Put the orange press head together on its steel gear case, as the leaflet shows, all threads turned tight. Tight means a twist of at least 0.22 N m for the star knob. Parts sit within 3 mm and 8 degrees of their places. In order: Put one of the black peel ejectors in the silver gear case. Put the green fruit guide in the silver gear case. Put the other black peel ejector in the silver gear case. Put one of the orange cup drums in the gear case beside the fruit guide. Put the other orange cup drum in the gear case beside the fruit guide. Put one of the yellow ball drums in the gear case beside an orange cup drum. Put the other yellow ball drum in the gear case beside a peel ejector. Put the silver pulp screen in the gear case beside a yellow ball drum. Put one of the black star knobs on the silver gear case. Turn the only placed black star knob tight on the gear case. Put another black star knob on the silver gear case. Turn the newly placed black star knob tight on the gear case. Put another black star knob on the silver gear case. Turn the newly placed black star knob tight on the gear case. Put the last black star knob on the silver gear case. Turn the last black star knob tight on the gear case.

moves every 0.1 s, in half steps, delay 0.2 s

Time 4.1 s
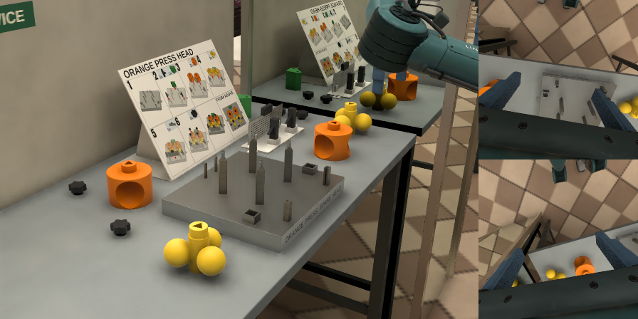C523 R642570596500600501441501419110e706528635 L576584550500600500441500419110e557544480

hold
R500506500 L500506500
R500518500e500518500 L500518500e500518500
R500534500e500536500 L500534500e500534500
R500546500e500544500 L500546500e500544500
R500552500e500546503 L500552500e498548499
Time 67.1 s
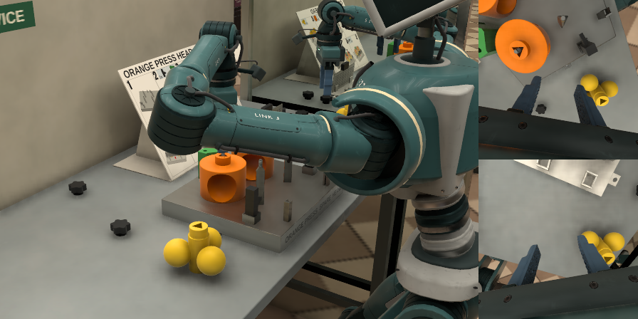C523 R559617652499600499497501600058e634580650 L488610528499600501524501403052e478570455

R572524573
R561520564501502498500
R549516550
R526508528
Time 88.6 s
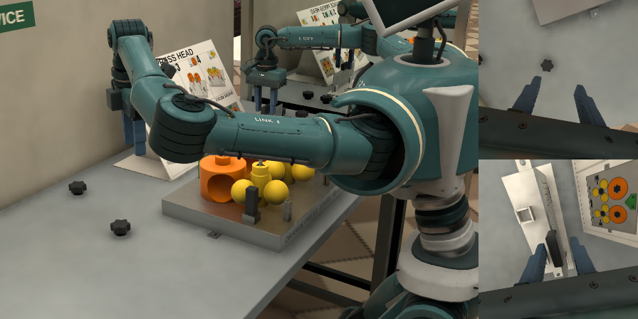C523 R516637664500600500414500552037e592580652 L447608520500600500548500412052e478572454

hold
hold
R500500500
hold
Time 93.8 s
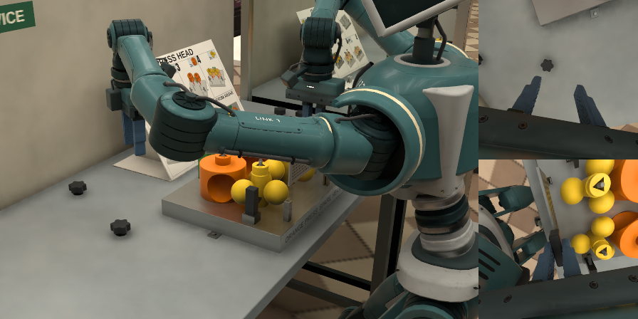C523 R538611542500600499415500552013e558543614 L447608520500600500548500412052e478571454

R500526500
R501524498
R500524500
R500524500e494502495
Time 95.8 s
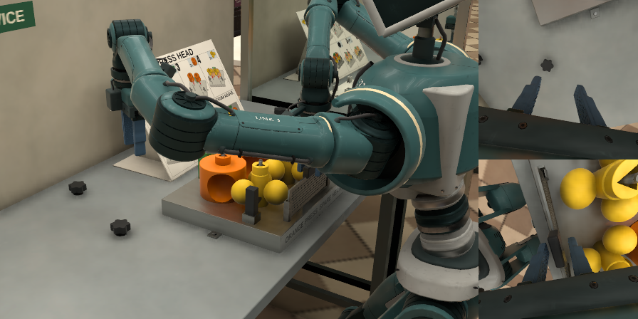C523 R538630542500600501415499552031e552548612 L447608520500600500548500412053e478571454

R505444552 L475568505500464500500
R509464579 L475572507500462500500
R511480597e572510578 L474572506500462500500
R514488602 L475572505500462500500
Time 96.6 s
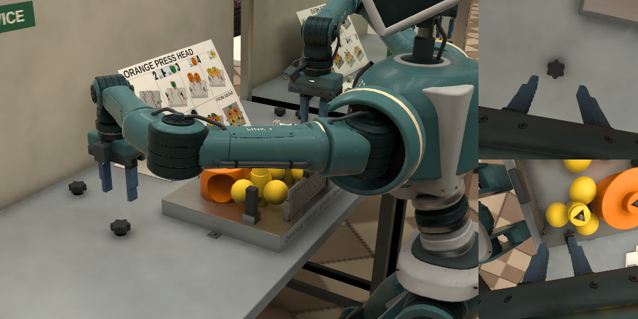C523 R541614569499600500415499552031e577549636 L437636522500600500585500447060e475581458

R512488603e585532536 L497508500500496500500
R513486601e583532529
R514486600
R509488587
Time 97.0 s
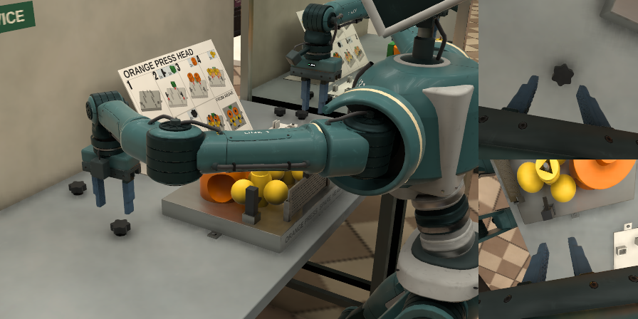C523 R543611592500600500415500552031e596557647 L434643523500600500591500458060e474584460

R506492569501500498500
R504496538
hold
hold
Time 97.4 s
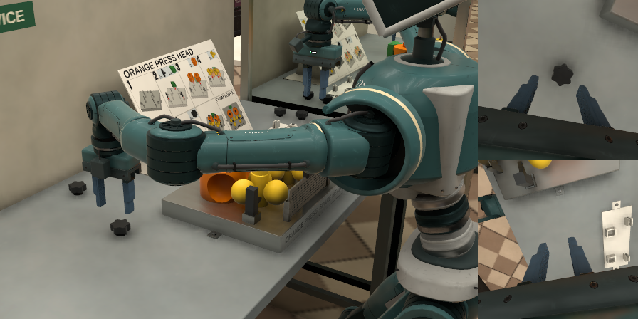C523 R546608612500600500415500552031e611565651 L435643523500600500591500458060e474584460

hold
L506520500500502500500
L510538498499504502500e501506496
L508546497
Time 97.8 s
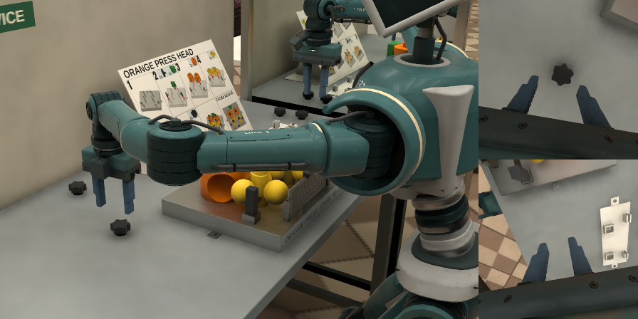C523 R546608612500600500414500552031e611565651 L435643523500600500591500458060e474584460

L504542498500502500500
L503540500
L500534500
L500520500
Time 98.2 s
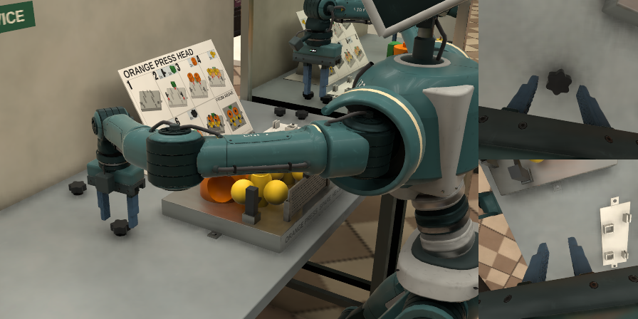C523 R546608612500600500414500552031e610565651 L436652522500600500590500456060e475586459

hold
hold
L500500500500500500460
L500500500500500500460
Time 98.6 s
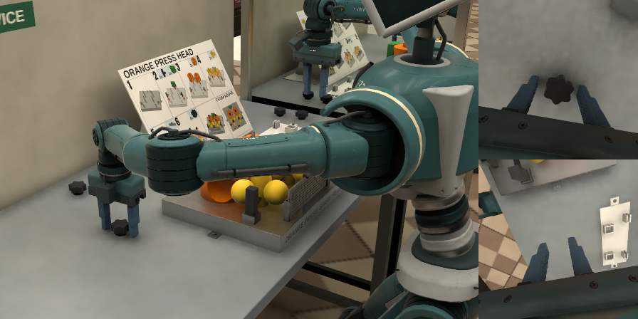C523 R546608612500600500414500552031e610565651 L436656522500600500590500456060e474588460

L500500500500500500460
L500500500500500500460
L500500500500500500460
L500500500500500500490
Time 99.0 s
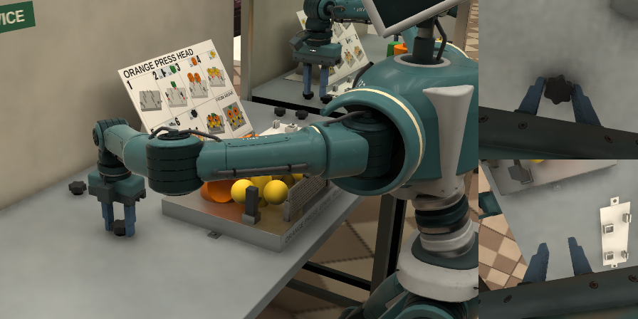C523 R546608612500600500414500552031e610565651 L436656522500600500590500456036e474588460

L500500500500500500490
L500500500500500500490
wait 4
L500470500
L503440500
L509422502500496500500
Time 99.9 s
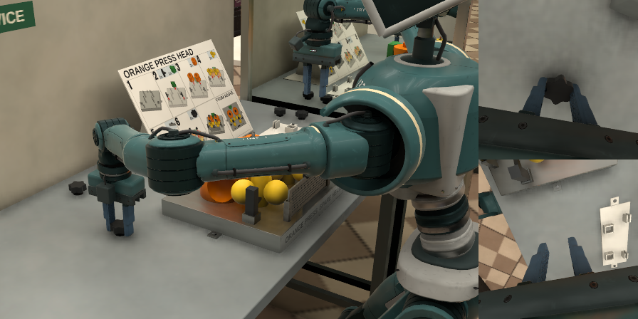C523 R546608612500600500414500552031e610565651 L436656522500600499590500456035e474588460

L519418503500490500500
L536422507500482500500
L555428513500472500500
L573442516498462499500
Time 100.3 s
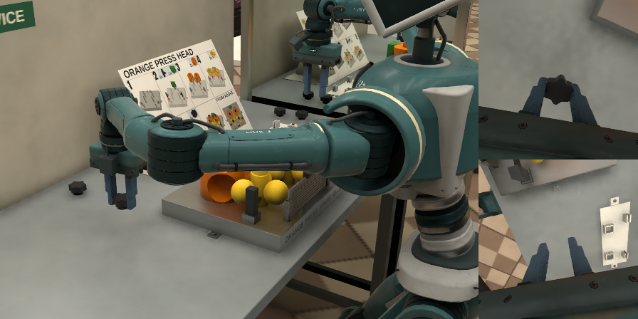C523 R546608612500600500414500552031e610565651 L439639523499600500592501461035e475583458

L588456521500456497500e505474494
L597468523501450498500e505476494
L602476522501446498500e503480503
L607478524500444497500e501480508
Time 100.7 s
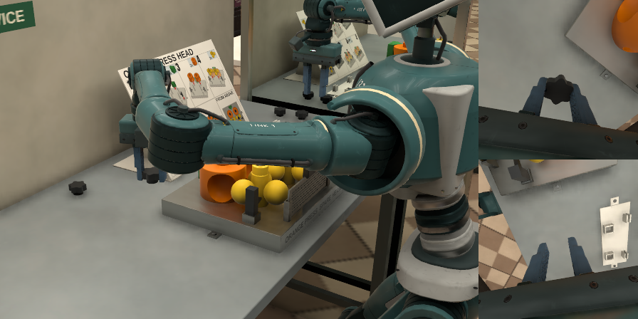C523 R546608612500600500414500552031e610564651 L456627527499600500599501489035e476577455

L608478525500446497500
L608478525501446498500
L605480525501444498500
L605478525500444497500
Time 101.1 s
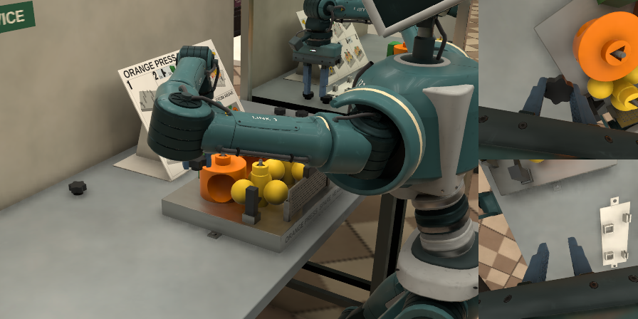C523 R546608612500600500414500552031e610564651 L479622532499600500595501530035e477572457

L602478525498448499500
L588482521498456499500e503460548
L565488517501466498500e507466535
L537492509501480498500
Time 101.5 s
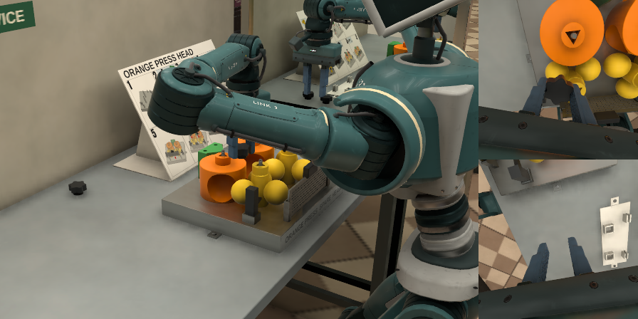C523 R546608612500600500414500552031e610564651 L502617537498600500576501565035e476565466

L517496504500490497500
hold
hold
hold
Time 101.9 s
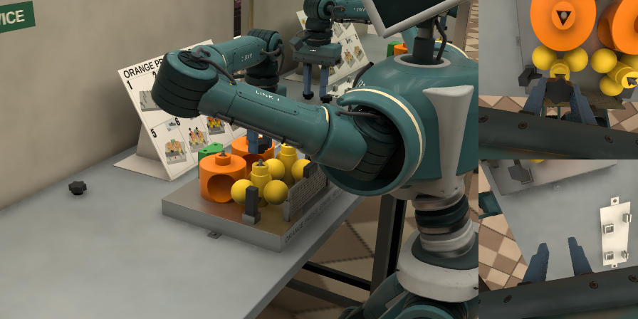C523 R546608612500600500414500552031e610565651 L509615539500600500566500575035e477560471

L502516501502500501507
L504532501
L504534501
L502526501502508501500
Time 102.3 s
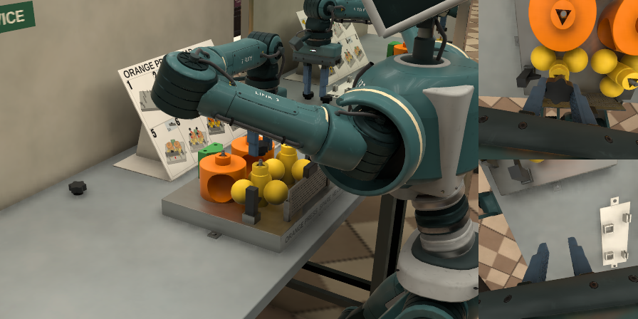C523 R546608612500600500414500552031e610565651 L510619539499600500566500575036e477562472

L500514500500544503500
L500504500499582502500
R499500502 L502504501500602500500e495516503
L502504501500606500500
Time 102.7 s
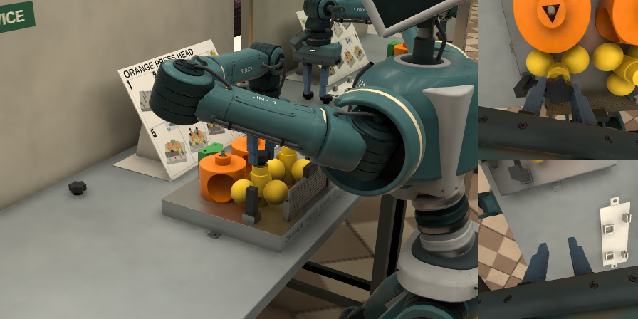C523 R546608612500600500414500552031e610565651 L510622539498600501581501559036e476564473

L502504501499606502500
L502504501499606502500
L502502501497604500500
L503502503497606500500e496514507
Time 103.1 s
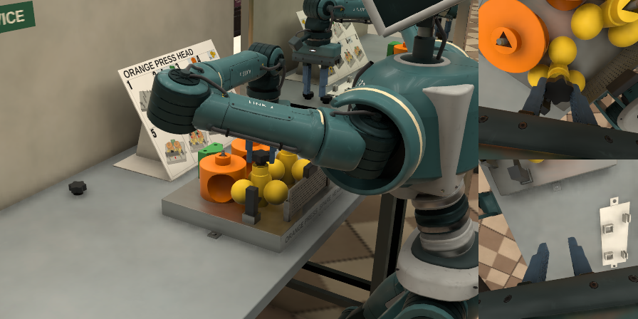C523 R546608612500600500414500552031e610564651 L509622539498600501599502484036e475568473

L504502501500606500500
L504502501500606500500
L504502501497606500500e496514507
L504502501497604500500
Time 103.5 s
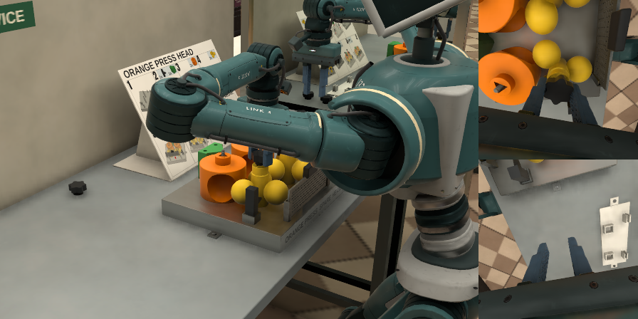C523 R546608612500600500415500552031e610564651 L509622539498600501557502418036e474572474

L506502500498606499500
L506502500498608499500e497514503
L506502500497606500500
L504502498499604502500
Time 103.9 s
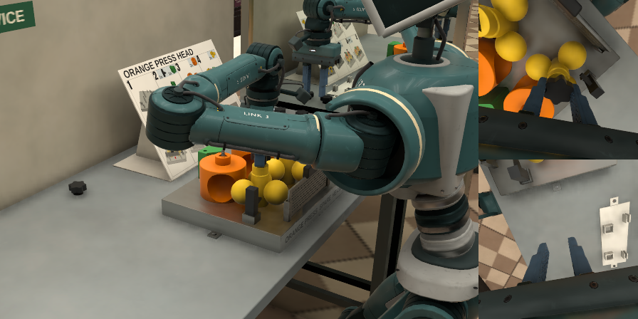C523 R546608612500600500415500552031e610564651 L509622540499600501482501402036e473575475

L504502498499606502500
L504502498497606500500e497510503
L504502498497606500500
L504502498497598500500
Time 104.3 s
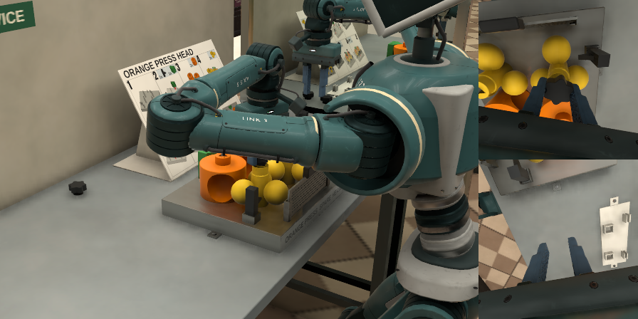C523 R546608612500600500414500552031e610564651 L509623540498600501417499444036e473578475

L503502497499564502500
hold
L503502497
hold
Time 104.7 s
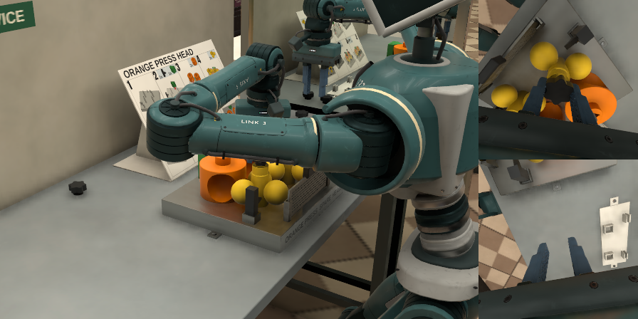C523 R546608612500600500414500552031e610564651 L509623540499600501400499497036e472581476

L503502497498502499513
hold
hold
hold
L500500500499492502500
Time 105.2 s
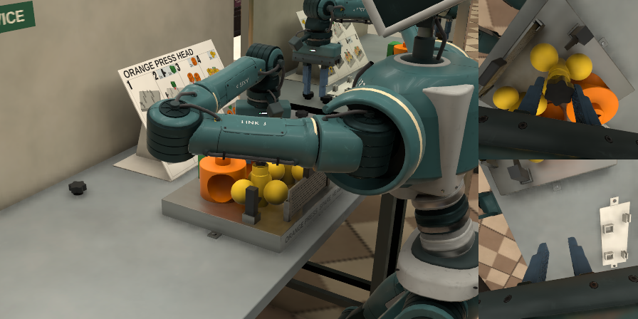C523 R546608612500600500414500552031e610564651 L510623539499600501400499498047e472581476

L500500500500454500500
L500500500500416500500
L500500500500400500500e501482496
L499500502501394498500
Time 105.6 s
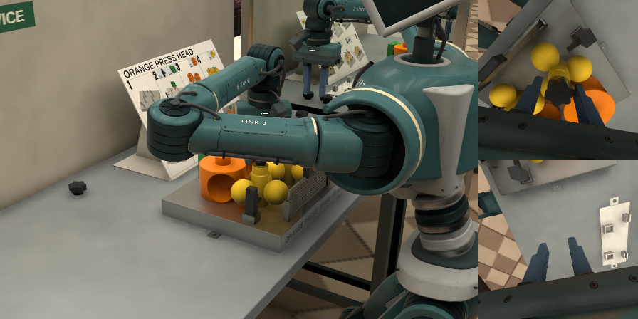C523 R546608612500600500415500552031e610564651 L510623539499600500403499475049e472580476

L499498502501394498500
L500500500501394498500
L500500500500394500500e502480494
L500500500500394500500
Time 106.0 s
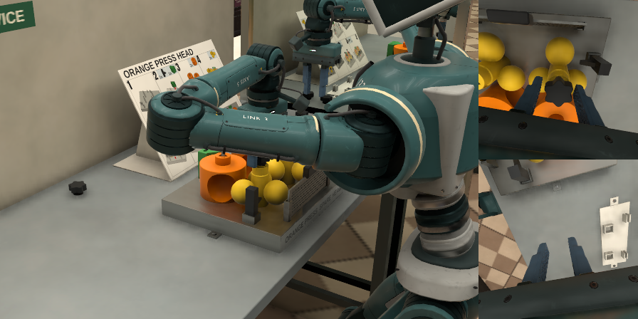C523 R546608612500600500414500552031e610564651 L510623540499600500443500418049e473577475

L500500500503396500500
L500500500501396498500
L500500500501396498500
L500500500500394500500e504480498
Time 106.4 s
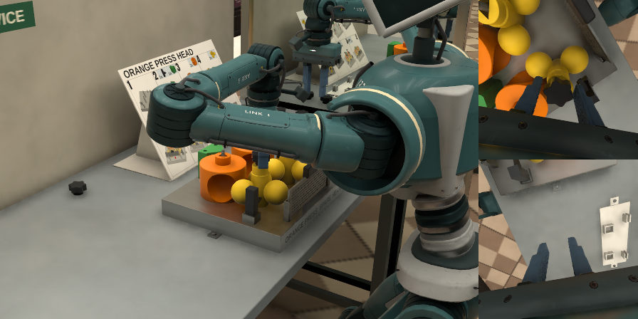C523 R546608612500600500414500552031e610564651 L510623540499600501520501402049e473574475

L500500500500394500500
L500500500501396498500
L500500500501396498500
L500500500500394500500e505478497
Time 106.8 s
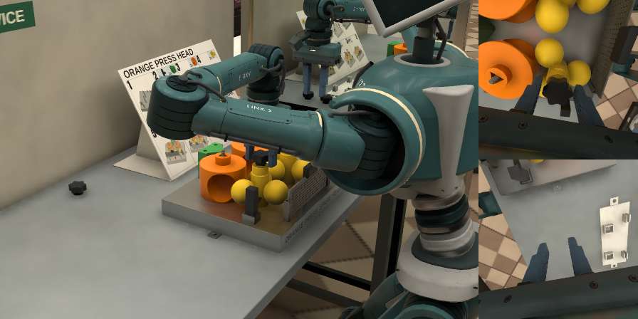C523 R546608612500600500414500552031e610564651 L510623540499600500584501446049e474570474

L500500500500394500500
L499498502500394500500
L499500502501394498500
L500500500503394500500e507480495
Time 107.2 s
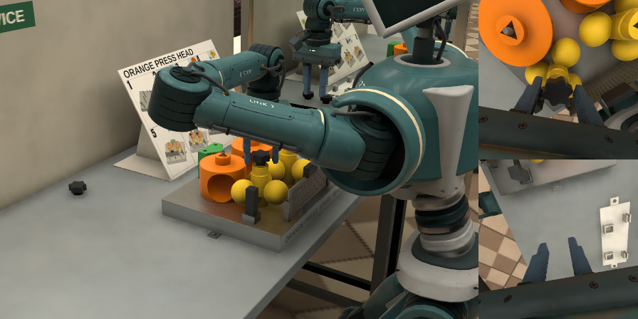C523 R546608612500600500415500552031e610565651 L510623540499600500597501523049e475567473

L501500498500394500500
L500500500500396500500
L499500502500394500500
L500500500501394498500e510476498
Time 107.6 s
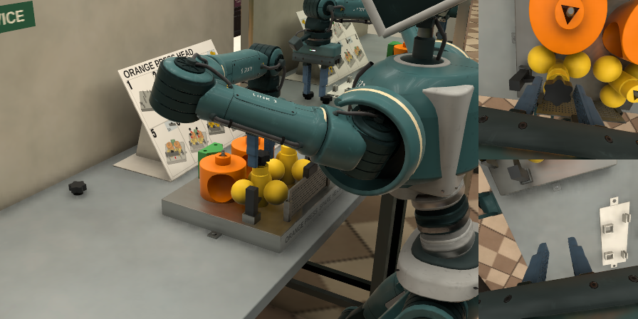C523 R546608612500600500414500552031e610564651 L510623540499600500542500591049e477562473

L500500500501394498500
L500500500500402500500
L500500500500440500500
L500500500500478500500
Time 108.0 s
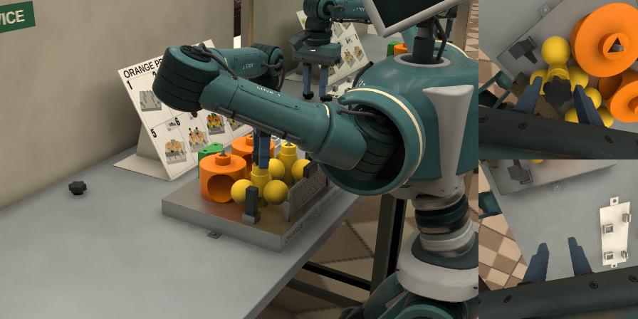C523 R546608612500600500414500552031e610564651 L510623540499600501473499596049e478558473

hold
L500500500500500500460
L500500500500502500460
L500500500500502500460
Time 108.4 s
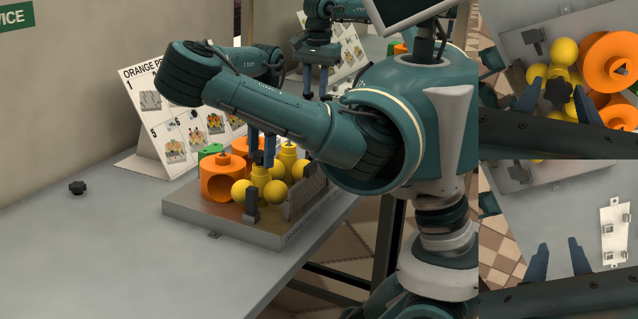C523 R546608612500600500414500552031e610564651 L510623540499600500448499585049e479557473

L500500500500500500460
hold
hold
L500500500500508500500
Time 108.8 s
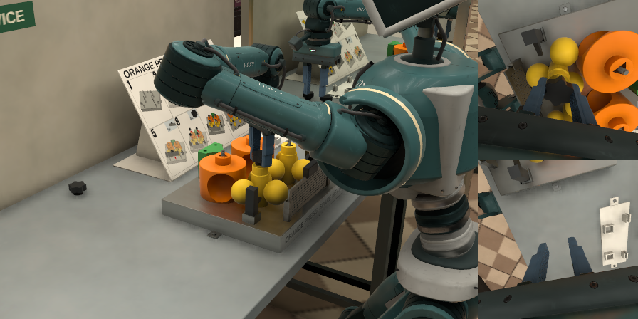C523 R546608612500600500414500552031e610564651 L510623540499600500448499585035e479557473

L500500500500544500500
L500500500500584500500
L500500500500602500500e494516500
L500500500499604502500
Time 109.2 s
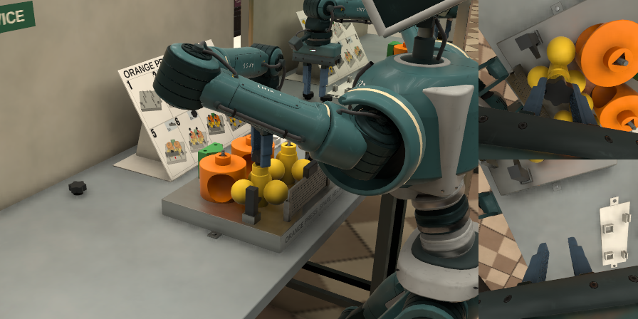C523 R546608612500600500414500552031e610564651 L510623540499600500470499595035e478558473

L500500500499604502500
L499500502499606502500
L500500503499606502500
L500500503499606502500e495512503
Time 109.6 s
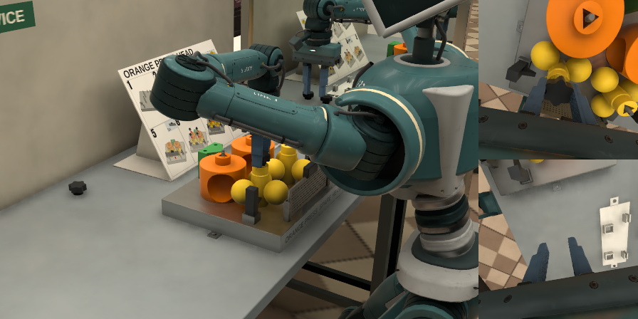C523 R546608612500600500414500552031e610564651 L510623540499600501547500588035e477562473

L500500503500606503500
L500500503500606503500
L500500503500606503500
L500500503500606503500e496514507
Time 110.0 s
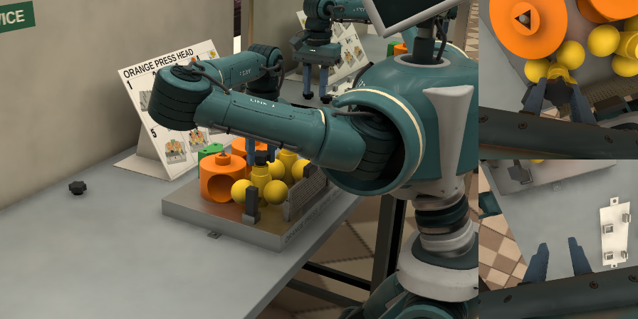C523 R546608612500600500414500552031e610565651 L510623539500600501596500528035e475566473

L500500503500604503500
L500500503500606503500
L500500503500606503500e498510506
L500500503502606504500
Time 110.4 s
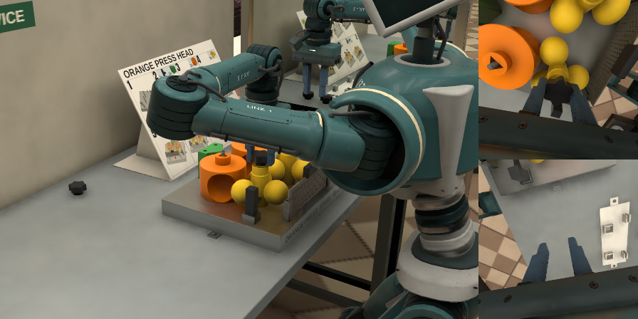C523 R546608612500600500414500552031e610564651 L509623539500600500586500450035e474571474

L500500503502606504500
L502500501500606503500
L502500501502604501500e499510504
L502500501502606501500
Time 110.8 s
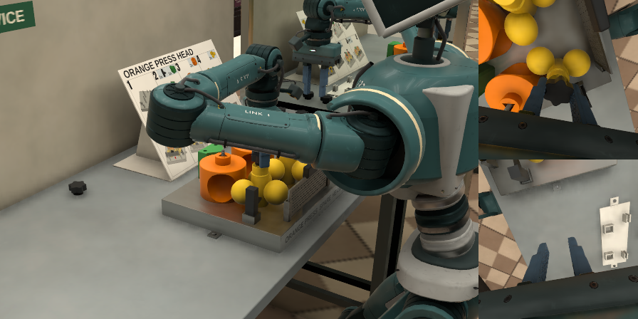C523 R546608612500600500414500552031e610565651 L509623539500600500523500403035e473574474

L502500501502606501500
L502500501502604501500
L502500501502606501500e499510502
L502500501502606501500
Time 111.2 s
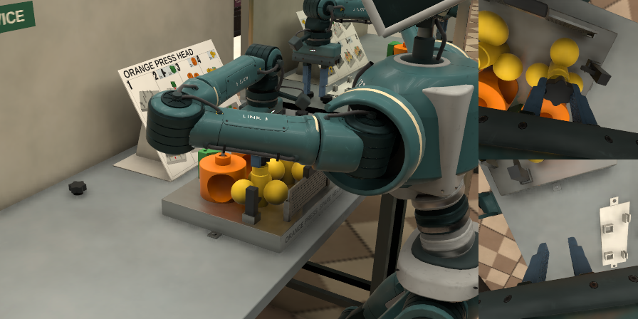C523 R546608612500600500414500552031e610564651 L509623540500600500446499416035e473577475

L502500501502606501500
L502500501502600501500
L502500501502560501500
L502500501502520501500
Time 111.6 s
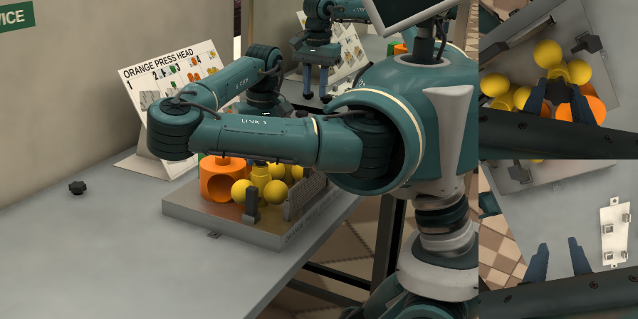C523 R546608612500600500414500552031e610564651 L509623540499600500402499480035e472580476

hold
hold
L502500501502500501514
hold
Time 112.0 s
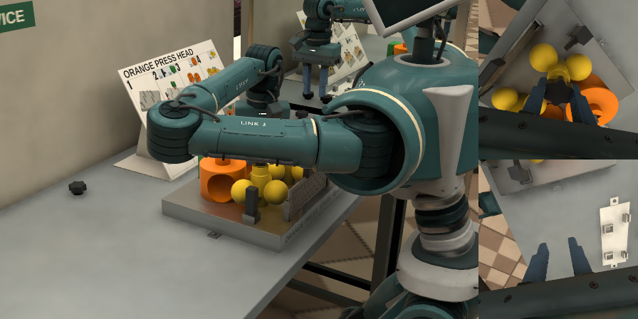C523 R546608612500600500414500552031e610564651 L509623540499600500400499498035e472582477

hold
hold
L500500500502492501500
L500500500500454500500e501484496
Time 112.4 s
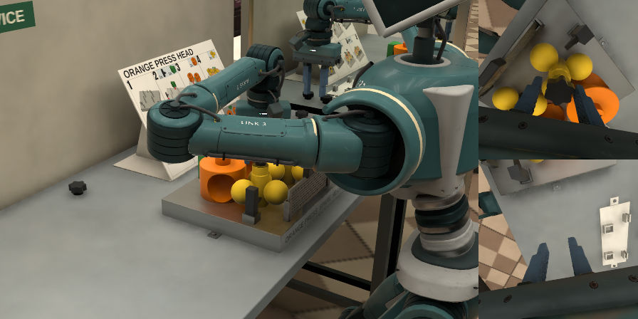C523 R546608612500600500414500552031e610564651 L510623540499600500400499498049e472582477

L498500499500414500500
L499498502501398498500
L500500500501394498500
L500500500501394498500
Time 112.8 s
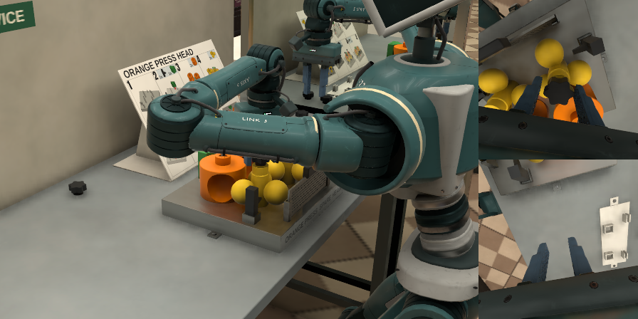C523 R546608612500600500414500552031e610564651 L510623540499600500415499447049e473579476

L500500500501394498500e502484494
L500500500501394498500
L500500500500396500500
L500500500500396500500
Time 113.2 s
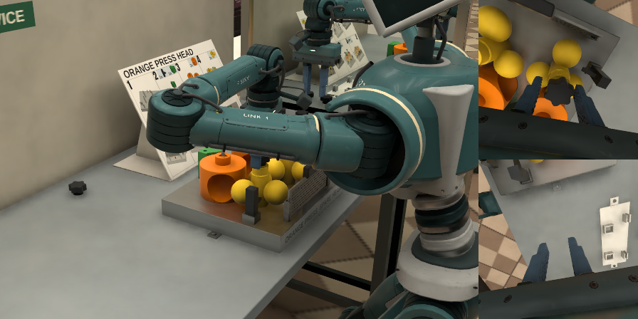C523 R546608612500600500414500552031e610564651 L510623540499600501470500405049e473577475

L500500500501394498500e504482495
L500500500501394498500
L500500500501394498500
L500500500500394500500
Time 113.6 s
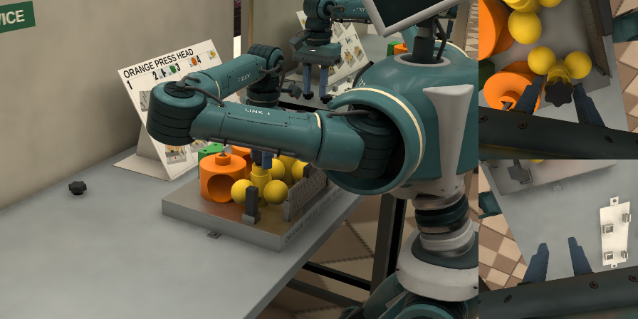C523 R546608612500600500414500552031e610564651 L510623540499600500548501412049e473573475

L498500499500396500500e505480497
L500500500501396498500
L500498500501394498500
L500500500500394500500
